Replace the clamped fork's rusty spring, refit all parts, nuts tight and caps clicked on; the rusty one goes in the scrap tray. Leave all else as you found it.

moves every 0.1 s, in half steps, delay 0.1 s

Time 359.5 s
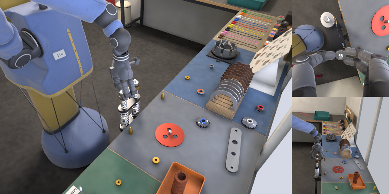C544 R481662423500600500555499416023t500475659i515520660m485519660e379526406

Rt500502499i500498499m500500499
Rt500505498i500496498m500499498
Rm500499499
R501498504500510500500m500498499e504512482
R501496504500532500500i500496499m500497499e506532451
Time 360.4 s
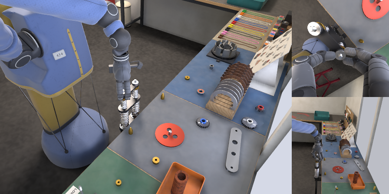C544 R481662423501600500509500400020t500476658i515519660m485518659e380536392

R502496503500594500500
R502498503500596500500t500507498i500494498m500494498e510520480
R501498502500596500500i500494497
R501498502500594500500
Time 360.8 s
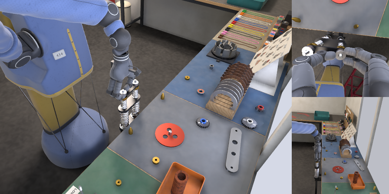C544 R481662423501600500440500420020t500476658i515519660m485518660e381541386

R503498500500594500500e507520482
R503498500500594500500
R502498499500594500500
R502498499500594500500e506520481
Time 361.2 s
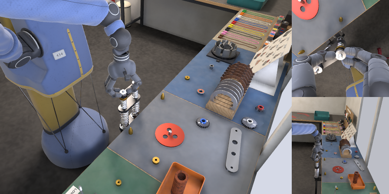C544 R482662423501600500402501480020t500477659i515519661m485518660e382545382

R500498500500594500500
R499498498498594501500e505520484
R499498498500596500500
R499498498500594500500e504518485
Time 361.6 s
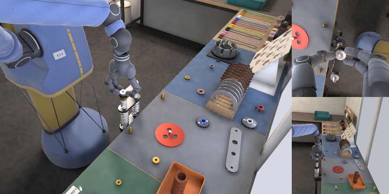C544 R482662423500600500414500550020t500477659i515520661m485518660e384549378

R497498500500594500500
R497498500498594501500
R497498500498596501500e505518486
R496498501500594500500
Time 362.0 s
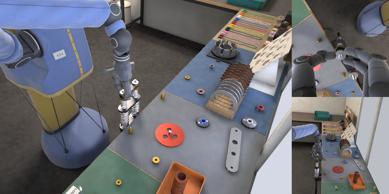C544 R482662423500600500469500595020t500477659i515520661m485518660e385553375

R496498501500596500500e502516486
R497498502498594501500
R497498502498594501500
R497498502500592500500e503518488
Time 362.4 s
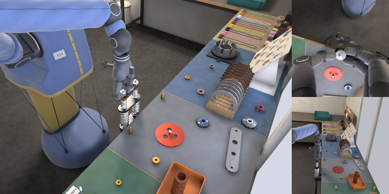C544 R482662423500600500540500592019t500477659i515520661m485518660e386556373

R495498504500596500500
R496498505498596501500e504516489
R498498504498596501500
R498498504500594500500e504516489
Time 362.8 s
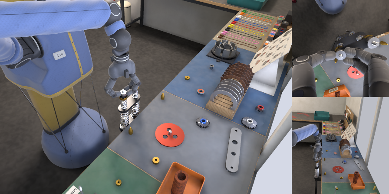C544 R481662423500600500591500541019t500477659i515520661m485518660e386559370

R499498506500592500500e502508493
R499498506500590500500e497486510
R499498506500572500500e496484511
R499498506500538500500
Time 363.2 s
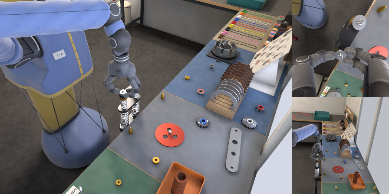C544 R481662423501600500597500474019t500477659i515520660m485518660e386559370

R499498506500510500500
hold
hold
R500498503500500500500
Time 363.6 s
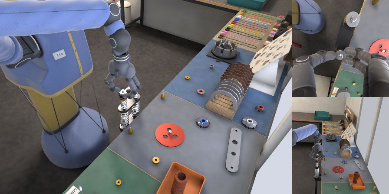C544 R481662423501600500593499464019t500477659i515520660m485518660e386558371

hold
hold
hold
R500498503500500500500
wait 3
R501498504500496500500t500505498i500494498m500495498e499494506
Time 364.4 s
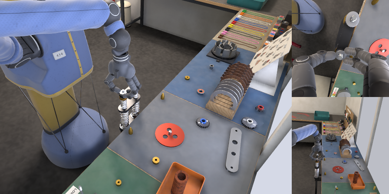C544 R481662423501600500593499464019t500477659i515520660m485518660e386559371

R499498506500488503500t500502499i500498499m500498499e495480514
R499498506500474503500t500499500i500501500m500501500e494474519
R499498506500458500500t500498500i500502500m500502500
R498498504500434500500t500497500i500504500m500504500e494486509
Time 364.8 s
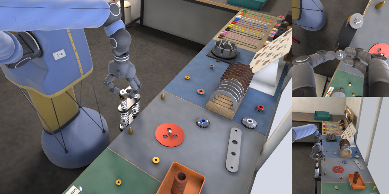C544 R481662423500600500597500477021t500476659i515520661m485519660e385555374

R500498503500412500500t500496500i500504500m500504500
R500498503500406500500i500505500m500507500e496486511
R500498503500406500500t500499500m500505500
R498496501500408500500
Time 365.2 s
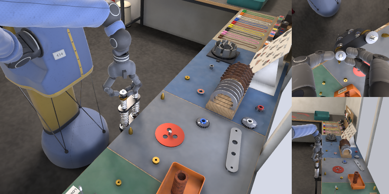C544 R481662423500600500591500542030t500472659i515525661m485524660e384551376

R500496500500410500500
R501498502500410500500i500500499
R500498503500412500500
R500498503499410498500e494490509
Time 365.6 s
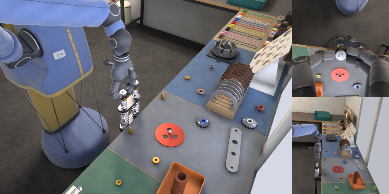C544 R481662423500600500543500590032t500472659i515526660m485526661e383549378

R500496503499406498500
R501496504500404500500e498484514
R501496502500406500500
R501498502500406500500e496486515
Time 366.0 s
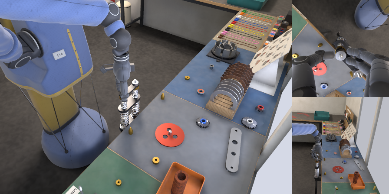C544 R482662423500600500473500596031t500472659i515526660m485527661e382546381

R500498503500406500500
R501496504500406500500e498484517
R500496503500406500500
R500498503500406500500e498484517
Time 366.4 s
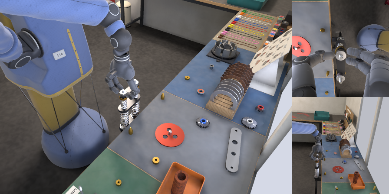C544 R482662423500600500416500554031t500472659i515526660m485527661e382542385

R498498504500406500500
R498498504500406500500e496482518
R500498503500404500500
R501496504500406500500e496482521
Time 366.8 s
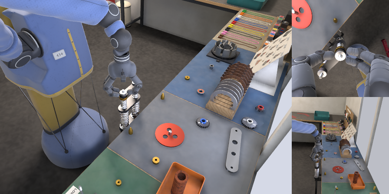C544 R482662423500600500401500484031t500472659i515526660m485527661e381538390

R501496504502406499500
R498496504500406500500e494484519
R497496502500406500500
R498498504500406500500e497482522
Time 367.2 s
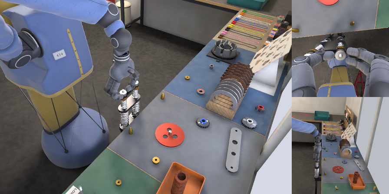C544 R482662423500600500437500422031t500472659i515526660m485527661e380533395

R500498503502406499500
R500496503502406499500e497482522
R498498501500406500500
R497498502500406500500
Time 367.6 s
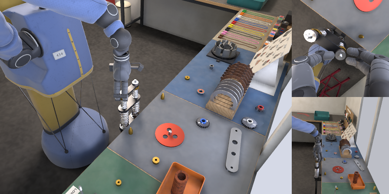C544 R481662423500600500505500400031t500472659i515526660m485527661e379529401

R497498502500410500500e498486524
R500496503499442498500
R500496503499480498500
hold
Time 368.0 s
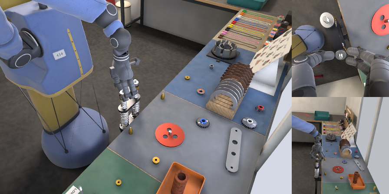C544 R481662423500600500555499416031t500472659i515526660m485527661e379525406

hold
R500498503t500503500i500497500m500496499
Rt500505500i500495500m500494499
hold
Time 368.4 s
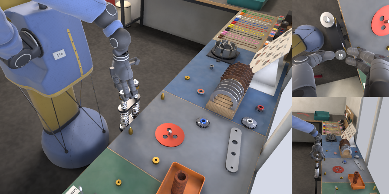C544 R481662423501600500555500416029t500474659i515525660m485525660e379525406

Rt500499500i500495500m500495500
Ri500495500m500495500
Ri500495500
Ri500501500m500495500
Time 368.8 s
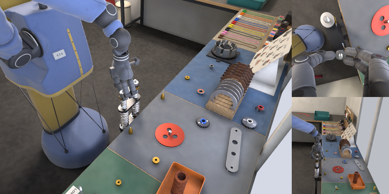C544 R481662423501600500555499416023t500474659i515520660m485519660e379525406

Rt500502500i500499500m500499500
Rt500505499i500497499m500498499
Rt500507497i500495498m500496498
R500498503500502500500t500505498i500496498m500497498
R500498503500520500500e505522466
R501498504500544500500e507542435
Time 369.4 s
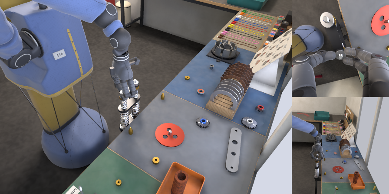C544 R481662423500600500554500416020t500476658i515520660m485518660e379526406

R500498503500568500500i500496498m500495498
R500498503500586500500t500504498i500495498m500495498
R501498504500594500500t500505497m500495498
R502498503500594500500
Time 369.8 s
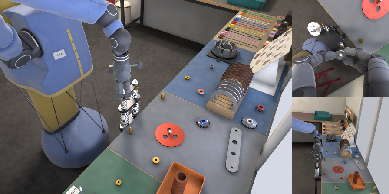C544 R481662423501600500509500400020t500476658i515519660m485518660e379533396

R501498502500594500500e509522476
R501498502500596500500
R501498502500596500500
R501498502500594500500e507522480
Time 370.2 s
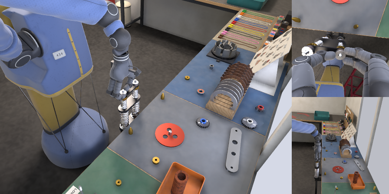C544 R481662423501600500440500420020t500476658i515519660m485518660e380537390

R503498500500594500500
R503498500500594500500
R502498499500594500500e506520481
R502498499500594500500
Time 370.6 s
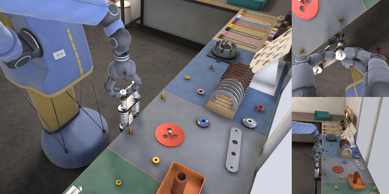C544 R482662423500600500402500480020t500476658i515519660m485518660e382542385

R500498500500594500500
R500498500500596500500e506520481
R500498500498596501500
R500498500498594501500e505518484
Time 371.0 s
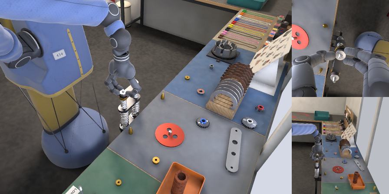C544 R482662423501600500414500551020t500476658i515519660m485519660e382546381

R499498498500594500500
R497498500500594500500t500504499i500495497m500493496e504520482
R497498500500596500500
R498498501500596500500e505518484
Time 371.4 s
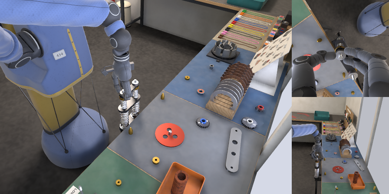C544 R482662423500600500469500595020t500477658i515519660m485519661e383550378

R497498500500594500500
R498498501498596501500e505518486
R498498501498594501500
R497498502500592500500e505518486
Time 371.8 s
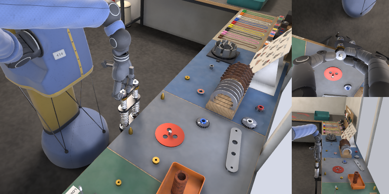C544 R482662423500600500541500591020t500477658i515519660m485519660e384553375

R497498502500596500500
R497498502500596500500e505518486
R497498502500596500500
R497498502500594500500e503516488
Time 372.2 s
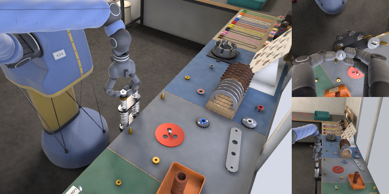C544 R481662423500600500591500541020t500477658i515519660m485519660e386557372

R498498501500594500500
R498498504500588500500e504516489
R498498504500556500500
hold
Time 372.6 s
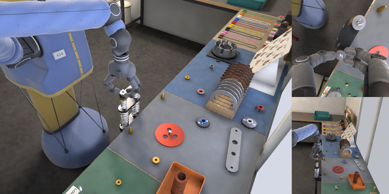C544 R481662423500600500596500473020t500477658i515519660m485519660e387560370

hold
hold
R498498501500496500500t500502499i500497498m500496498e495494504
R498498501500488500500t500499500i500499500m500499500e491482512
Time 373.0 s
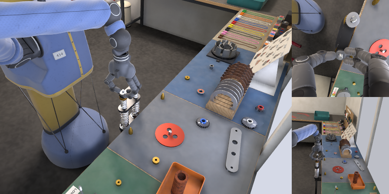C544 R481662423500600500594500465020t500477658i515519660m485519660e387560370

R497498502500474500500t500499500i500502500m500502500e490474517
R497498502500456500500t500497500i500503500m500503500
R500498503500434500500t500496500i500504500m500505500e494486509
R500498503500414500500t500496500i500504500m500505500
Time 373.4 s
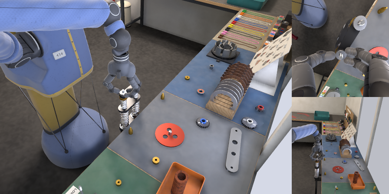C544 R481662423500600500599500490024t500475658i515522660m485521660e385555373

R500496503500406500500t500498500m500503500e493486510
R498498501500404500500m500503500
R500498503500408500500e494488509
R501498502500410500500t500501501
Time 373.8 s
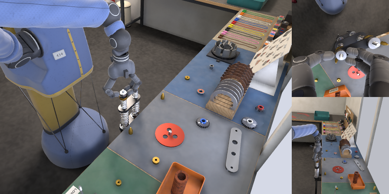C544 R481662423500600500582500557031t500472658i515525660m485525660e384552376

R501496502500412500500
R500496503500412500500
R500498503499406498500
R500498503499406498500
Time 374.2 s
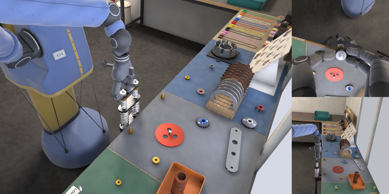C544 R481662423500600500527500596031t500473659i515526661m485526660e383549378

R500498503500406500500e497490510
R501498502500406500500
R502496503500406500500e498484514
R500496503500406500500
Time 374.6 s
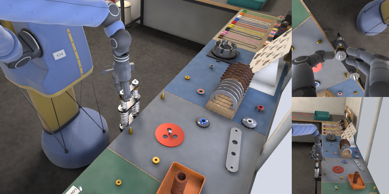C544 R482662422500600500456500590031t500473659i515526661m485526660e383547380

R499498506500406500500e496484515
R500498503500406500500
R500496503500406500500e495484516
R500498503500406500500
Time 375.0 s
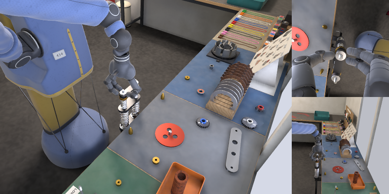C544 R482662423500600500407500538031t500473659i515526661m485526660e382542385

R501498504500404500500e498484517
R501496504500406500500
R498496504500406500500e494482519
R498498504502404499500
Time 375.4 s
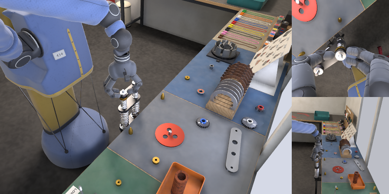C544 R482662423500600500406500467031t500473659i515526661m485526660e381538389

R498498504502404499500e496484518
R498498501500408500500
R500496503499406498500
R500496503499406498500e497484522
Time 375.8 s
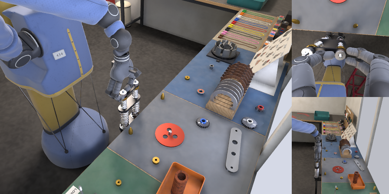C544 R482662423500600500452500412031t500473659i515526661m485526660e380534394

R498498504500406500500
R498498504500406500500e498484524
R500496503500406500500
R498498501500410500500
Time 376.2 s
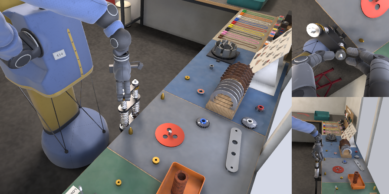C544 R482662423500600500523500403031t500473659i515526661m485526660e379530400

R498498501500442500500e500490513
hold
hold
hold
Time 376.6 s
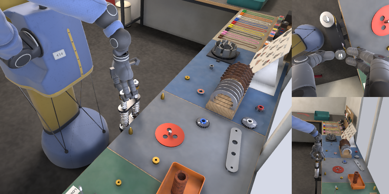C544 R481662423500600500555500416031t500473659i515526661m485526660e379527404

Rt500505500i500494500m500495500
R499496506500500500500
Rt500505500m500495500
R500498503t500498500i500494500m500495500
Ri500499499m500495499
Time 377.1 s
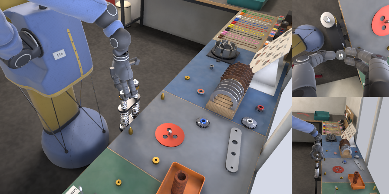C544 R481662423500600500555500416023t500476659i515521661m485522660e379527404

Rm500495500
Rm500495500
Rt500504498i500496499m500499499
Rt500507497i500494498m500497498
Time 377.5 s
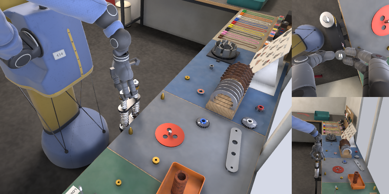C544 R481662423500600500555500416023t500474659i515520660m485517661e379527404

Rt500509496i500492497m500495496
R500496503500510500500e502512483
R501496504500532500500t500508497i500491497m500494497e506534451
R501498504500556500500e509560418
